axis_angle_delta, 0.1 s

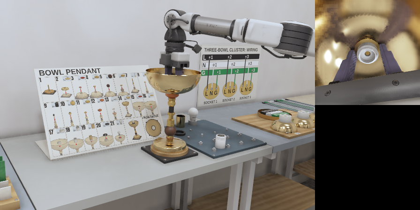R 603 524 232, 0 0 -100, -100 3 0, 44. Base. Camera -248 1183 425, 80 -56 -23, -57 -82 4

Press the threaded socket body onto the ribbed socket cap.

position: 0.0 0.0 0.2; gripper: 5.0
base: 0.0 0.0 0.0
